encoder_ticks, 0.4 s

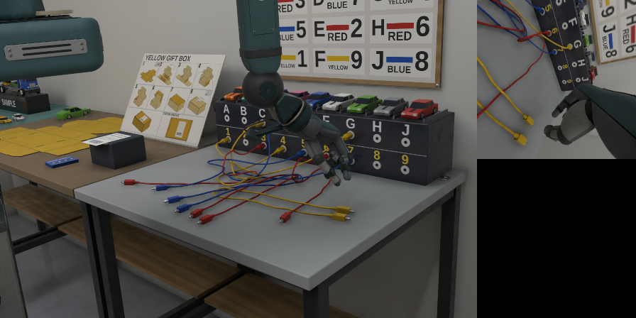R joints 13 66 113 -45 -44, 556 -128 75, 18 -47 -86, 93 36 0, 10, tips 15 29 124, 16 64 125, 6 44 74. Torso joints 809. Base. Camera -28 -909 407, 41 87 -28, 89 -44 -7
2196,2798,3336,1533,1545,10,15,29,124,16,64,125,6,44,74,809,0,0,2048

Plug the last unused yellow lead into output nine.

2197,2889,3263,1521,1564,0,15,35,122,16,58,124,6,44,71,809,0,0,2048
